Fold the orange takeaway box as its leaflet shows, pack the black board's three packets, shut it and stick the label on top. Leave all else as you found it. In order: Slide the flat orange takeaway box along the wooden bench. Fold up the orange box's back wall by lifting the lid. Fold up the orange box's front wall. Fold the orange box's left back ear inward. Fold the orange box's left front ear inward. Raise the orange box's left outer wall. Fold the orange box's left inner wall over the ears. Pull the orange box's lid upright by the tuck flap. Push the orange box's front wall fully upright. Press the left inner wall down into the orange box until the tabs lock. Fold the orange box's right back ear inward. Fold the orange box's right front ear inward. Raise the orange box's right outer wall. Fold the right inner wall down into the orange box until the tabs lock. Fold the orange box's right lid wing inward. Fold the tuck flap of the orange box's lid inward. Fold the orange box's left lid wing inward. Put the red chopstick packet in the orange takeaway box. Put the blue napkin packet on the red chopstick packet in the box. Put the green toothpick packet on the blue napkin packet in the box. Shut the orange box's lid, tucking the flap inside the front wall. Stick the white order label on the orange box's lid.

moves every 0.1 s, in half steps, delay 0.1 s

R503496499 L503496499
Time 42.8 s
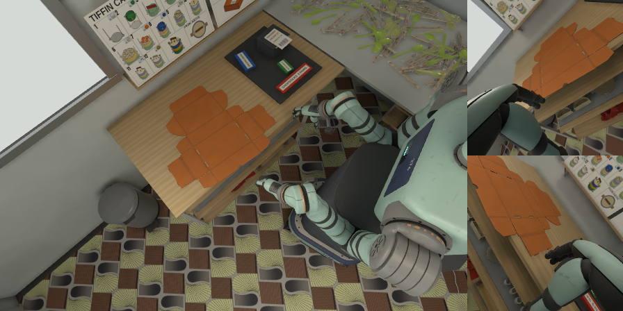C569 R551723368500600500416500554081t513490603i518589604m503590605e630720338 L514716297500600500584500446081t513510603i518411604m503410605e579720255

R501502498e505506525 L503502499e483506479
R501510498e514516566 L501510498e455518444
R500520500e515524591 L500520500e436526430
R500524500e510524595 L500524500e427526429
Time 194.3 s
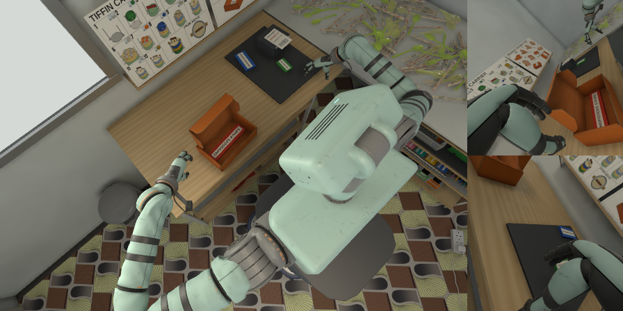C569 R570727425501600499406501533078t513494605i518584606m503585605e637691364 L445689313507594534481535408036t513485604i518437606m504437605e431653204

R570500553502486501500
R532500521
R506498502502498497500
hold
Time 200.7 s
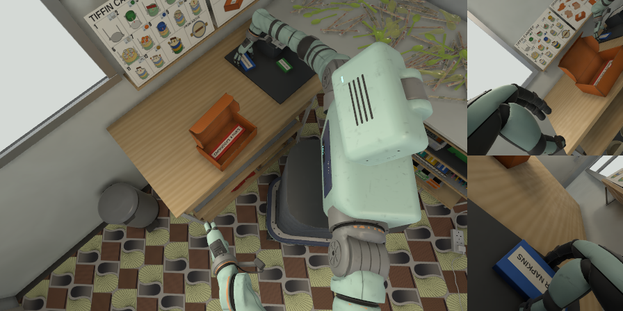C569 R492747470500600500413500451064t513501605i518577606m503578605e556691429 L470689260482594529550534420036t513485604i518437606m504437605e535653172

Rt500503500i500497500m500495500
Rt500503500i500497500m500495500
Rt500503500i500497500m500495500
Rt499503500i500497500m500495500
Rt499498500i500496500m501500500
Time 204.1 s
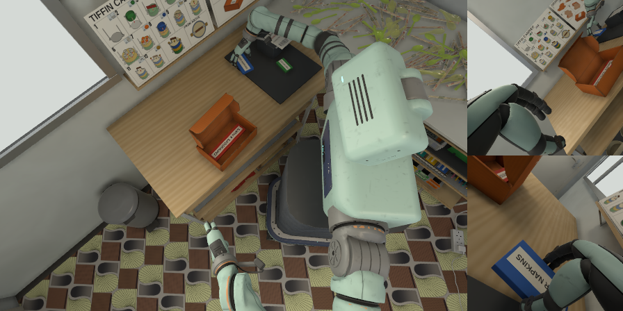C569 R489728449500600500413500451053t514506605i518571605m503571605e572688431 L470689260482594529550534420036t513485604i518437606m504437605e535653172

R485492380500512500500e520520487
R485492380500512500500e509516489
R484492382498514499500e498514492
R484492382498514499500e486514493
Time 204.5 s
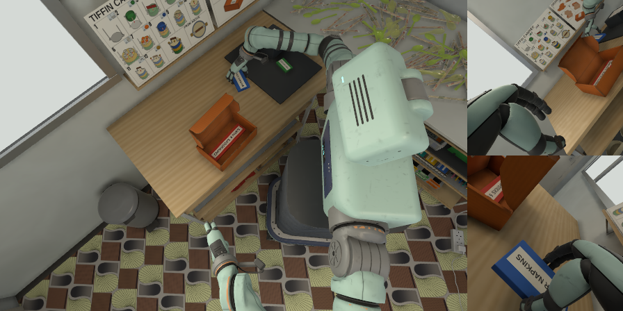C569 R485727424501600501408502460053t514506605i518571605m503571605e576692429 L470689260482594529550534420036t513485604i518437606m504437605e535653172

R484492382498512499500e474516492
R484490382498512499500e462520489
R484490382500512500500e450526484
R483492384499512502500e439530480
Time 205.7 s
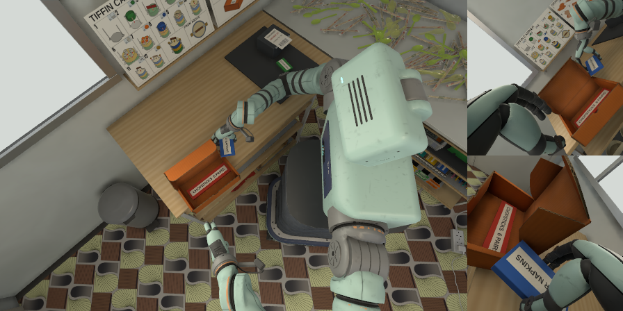C569 R472723346504600501401505489053t513506605i518571605m503571605e535710404 L470689260482594529550534420036t513485604i518437606m504437605e535653172

R483492386500512500500
R486492393498512499500
R494492436
R500494481
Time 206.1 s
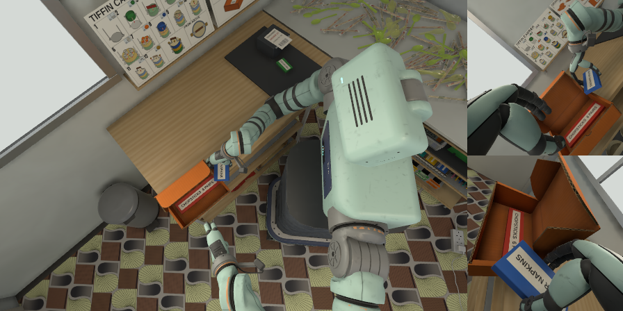C569 R468722321506600500400506498053t514506605i518571605m503571605e522713380 L470690260482594529550534420036t513485604i518437606m504437605e535653172

hold
hold
hold
hold
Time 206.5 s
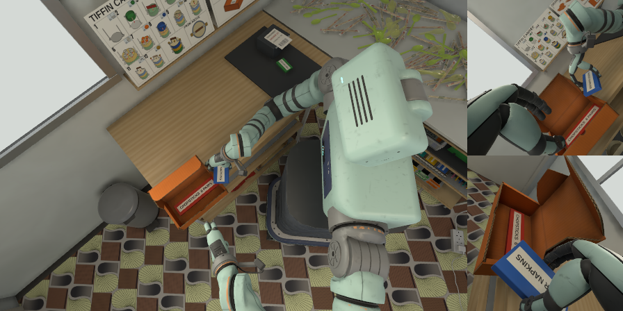C569 R468721321505600500400505498053t514506605i518571605m503571605e521713377 L470689260482594529550534420036t513485604i518437606m504437605e535653172

R502498501
R502498504
hold
R502498504
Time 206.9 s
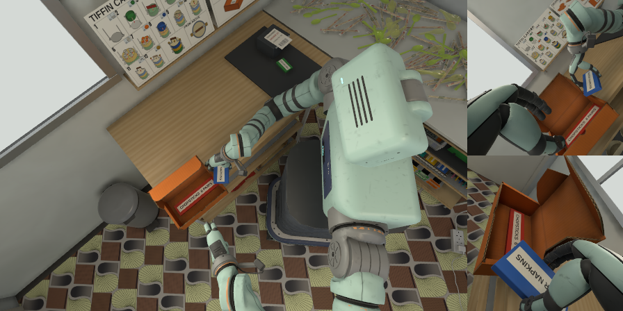C569 R468722321505600500400505498053t514506605i518571605m503571605e522713378 L470690260482594529550535420036t513485604i518437606m504437605e535653172

hold
hold
B500501498
B501503492
B502507481
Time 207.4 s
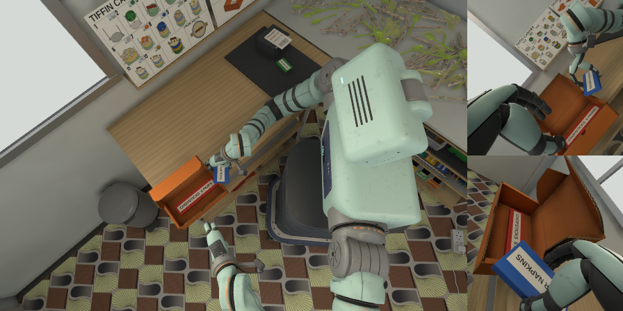C569 R468722321505600500400505498053t514506605i518571605m503571605e522714378 L470689260482594529549535420036t513485604i518437606m504437605e534653172

B502511468
B503515458
Rt500511499m500496500 B505519449
B506522440
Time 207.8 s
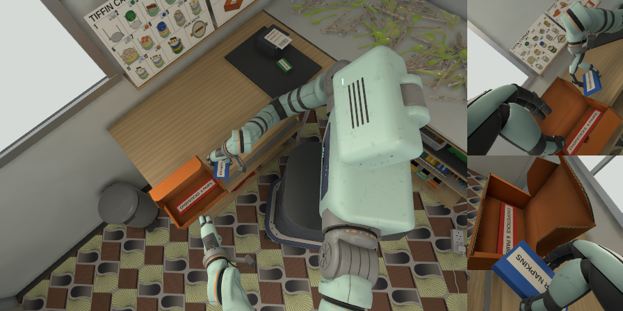C569 R468722327505600499400505507053t514506605i518571605m503571605e527713378 L465689265484594531542534416036t513485604i518437606m504437605e521653172

B506524433
B507525429
B507526426
B507527425
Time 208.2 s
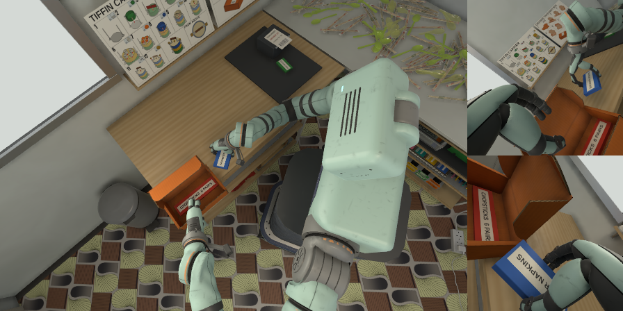C569 R471722337505600498404505527053t514506605i518571605m503571605e539713376 L455690278491594533524535409036t513485604i518437606m504437605e491653175

B508527425
B508526427
B507524432
B506522438
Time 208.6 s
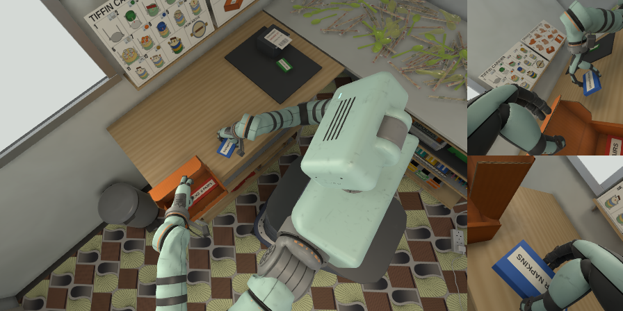C569 R477722349505600497413505549053t514506605i518571605m503571605e552713370 L448690295499594535503535406036t513485604i518437606m504437605e459653186

B505519446
B504516455
B503513465
B502509476
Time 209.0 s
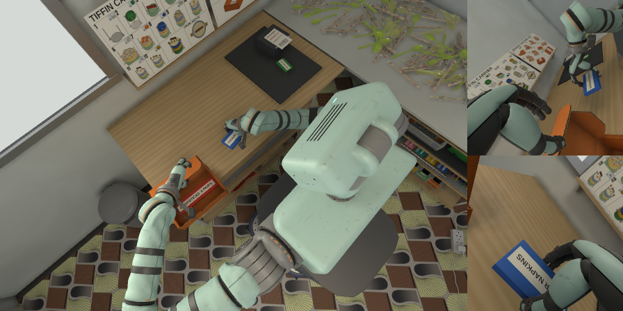C569 R482722356504600497422505563053t514506605i518571605m503571605e560714365 L445690308505594534487535407036t513485604i518437606m504437605e437653199

B501504487
hold
hold
hold
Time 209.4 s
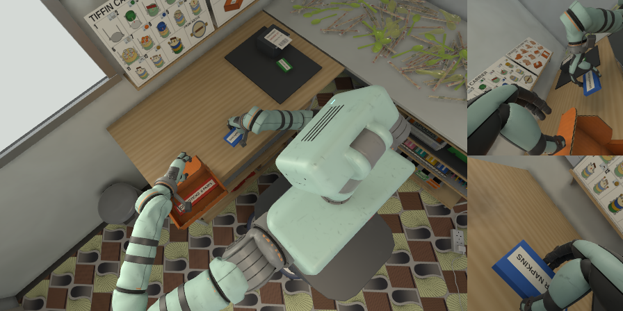C569 R484722358504600496426505567053t514506605i518571605m503571605e563714363 L444690312507594534482535408036t513485604i518437606m504437605e432653204

hold
hold
R530498524500502500500 L492484461499512504500e521488468
R560498551500504500500e560502525 L486472426501526510500e545496439
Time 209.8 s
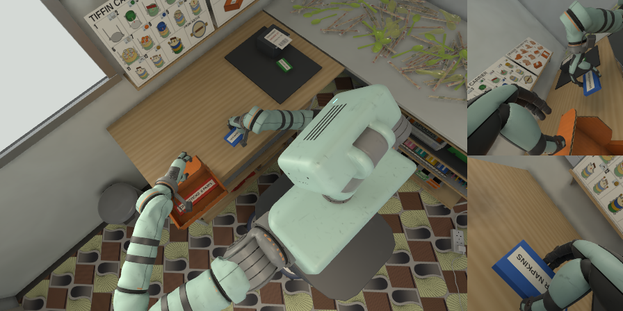C569 R484722358504600496425505566053t514506605i518571605m503571605e562714363 L444690312506594534482535408036t513485604i518437606m504437605e432653203

R573496557500506500500e567504525 L489480407504536512500e552550436
R571498556500506500500 L489498400505542515500
R565496557500504500500 L484510396503544517500
R566498560501506498500 L481522401502544518500
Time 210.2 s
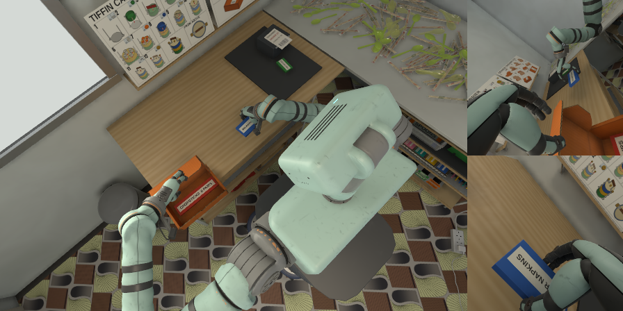C569 R499722370503600496428505569053t514506605i518571605m503571605e577714368 L441687293506594535457534416036t513485604i518437606m504437605e443661190

R567498558501506498500 L476544420499536521500
R567498558500506500500 L471564435496524524500
R569498559500506500500 L468576446496518528500
R563498553 L467582455496514528500
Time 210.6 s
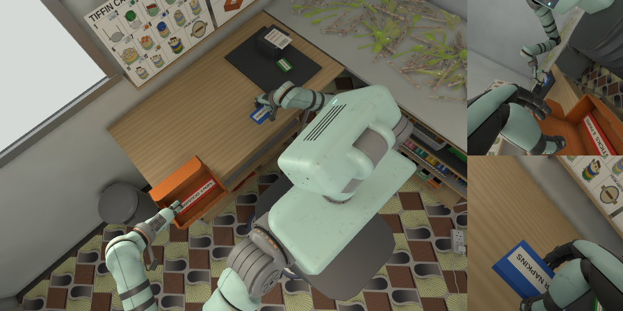C569 R513722383503600496431505572053t514506605i518571605m503571605e594711372 L434697275501594535432526431036t513485604i518437606m504437605e452672184

R539498532501502498500 L468590472494510527500
L473592490491506525500
L478594512490502522500
R501498498 L484590528491500521500
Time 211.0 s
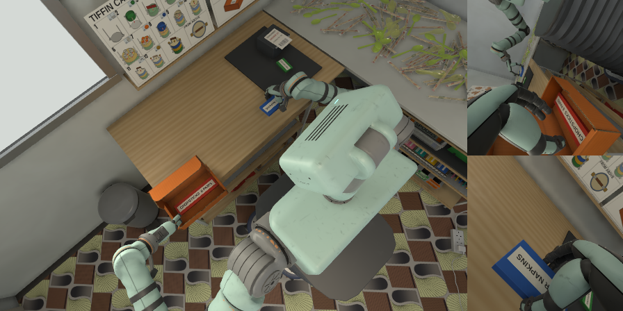C569 R522722391504600496432505573053t513506605i518571605m503571605e604708372 L427714268486593533423511437036t513485604i518437606m504437605e457681184

L487576527494498513500
R503498499 L489560521
L489548517
L491538513499500502500
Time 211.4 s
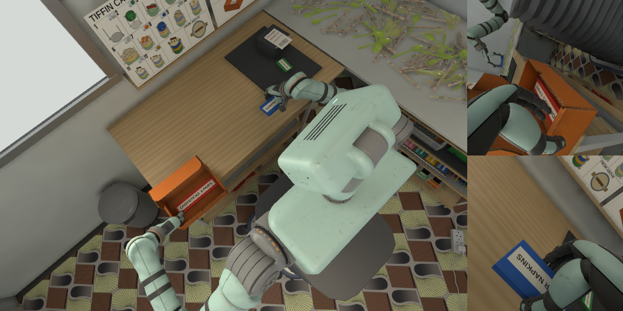C569 R522722391504600496432505573053t513506605i518571605m503571605e604708372 L423733273476593528423500437036t513485604i518437606m504437605e456692191

L496520507
hold
hold
Rt499510500
Lt500497500i500504499m500502500
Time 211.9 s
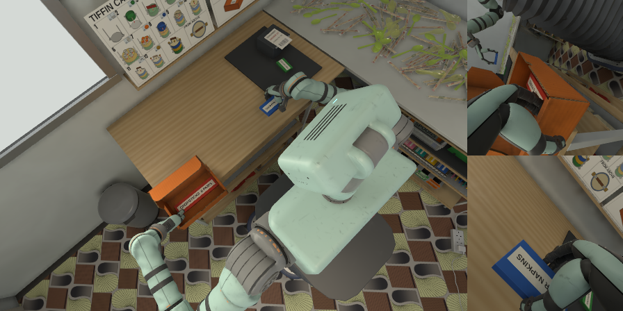C569 R522722391504600496432505573053t513506605i518571605m503571605e604708372 L421741276475593528423499437036t513485604i518437606m504437605e456695194

Lt500495500i500506499m500504500
L503498499i500505500
Lt499496500i500504500m500504500
L503496499t499496500i500504500m500504500
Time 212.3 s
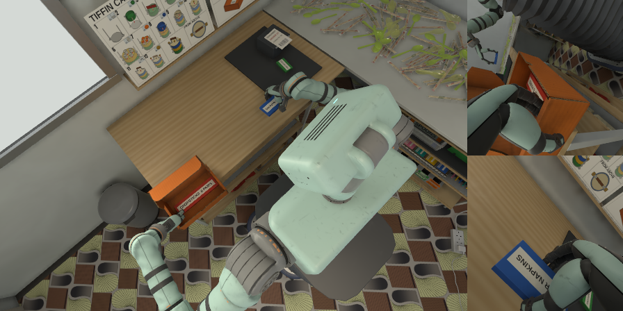C569 R522722391504600496432505573053t513506605i518571605m503571605e604708372 L421741276475593528423498437028t513481604i518442605m504440605e456695194

Lt500496500i500505500m500504500
Lt500496500m500504500
Lt500496500i500504500m500504500
Lt500496500i500505500m500504500
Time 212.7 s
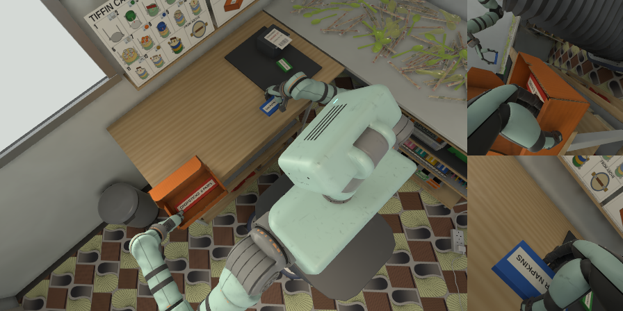C569 R522722391504600496432505573053t512506605i518571605m503571605e604708372 L421741276475593528423499437019t513477604i518446605m504444605e456695194

Lt500496500m500504500
Rt501511500 Lt500496500i500505500m500504500
Lt500501500i500505500m500504500
Lt500501500i500505500m500504500
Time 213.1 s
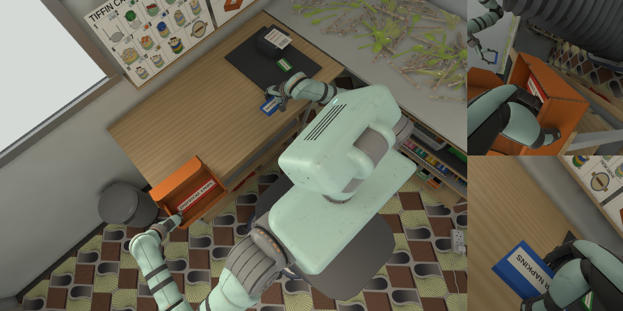C569 R522722391504600496432505573053t513506605i518571605m503571605e604708372 L421741276475593528423499437011t513473605i518451605m504449605e456695194

Li499500500m500504501
Lm500504501
Lm499505500
Lt500493499i500505499m500501499
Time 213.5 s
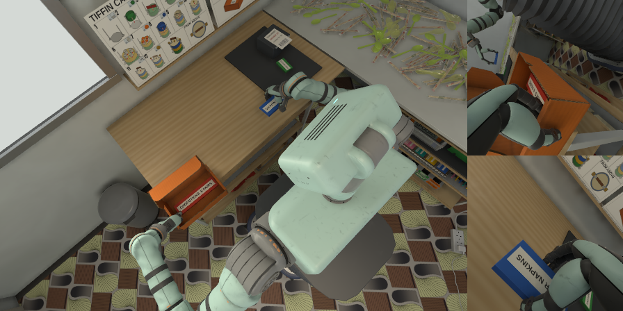C569 R522722391504600496432505573053t513506605i518571605m503571605e604708372 L421741276475593528423499437009t513475605i517453606m504454606e456695194

Lt502484495i500511496m500504497
Lt503476490i499516493m501506495
Lt503476490i499516493m500508496
L503496502t502476490m500508496
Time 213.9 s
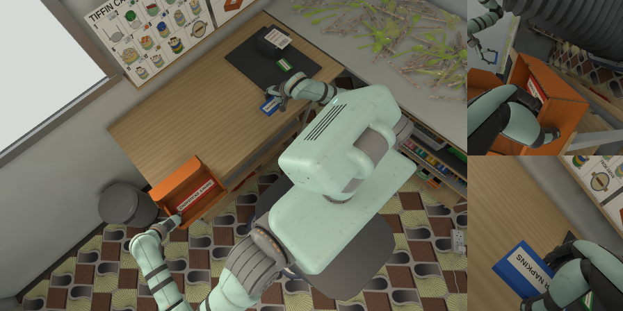C569 R522722391504600496432505573053t513506605i518571605m503571605e604708372 L421741276475593528423499437005t513472604i518455605m504455605e456695194

L508496517
L514496533i500516492
L519496544t504476490
L520496549502498501500
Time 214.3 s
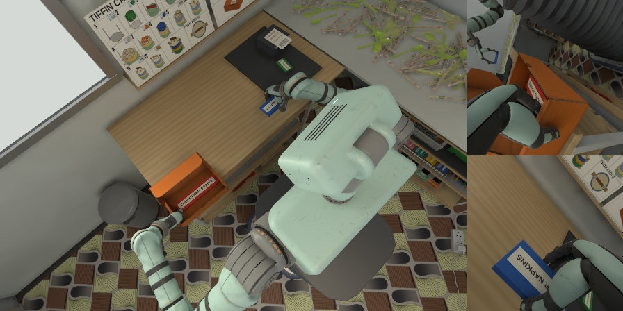C569 R522722390504600496432505573053t513506605i518571605m503571605e604708372 L422741278476593528423499437004t512472604i515456605m503455605e455696196

L523496556
L526494560
L528494564500498500500e486524543
L531496566e490528548
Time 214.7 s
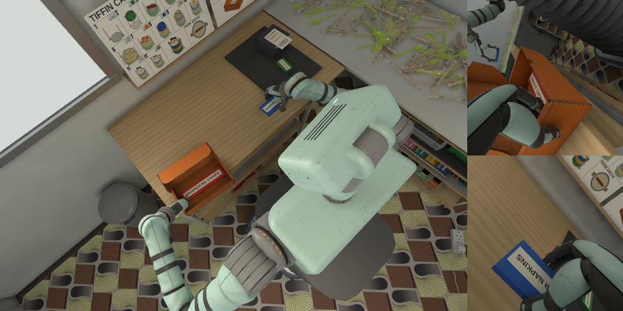C569 R522722391504600496432505573053t513506605i518571605m503571605e604708372 L427741290475593528423499436004t512473604i520457605m503455605e452700203

L535496568
L536496569
Rt502511499 L537496567500498500500
L537496565
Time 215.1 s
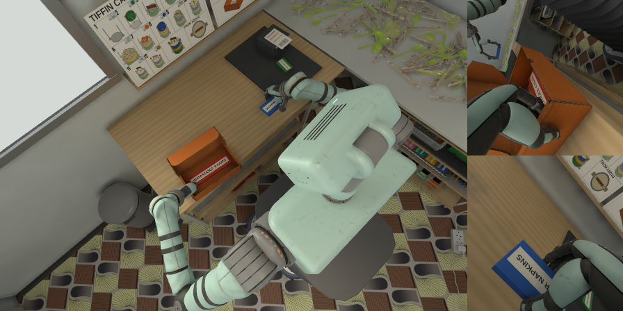C569 R522722391504600496432505573053t513506605i518571605m503571605e604708372 L435741307475593527424498435004t512473604i520457605m503455605e449705214

L538496563e502524556
L540496560502498501500e506526557
L538496556e505520551
L535496552e506516549
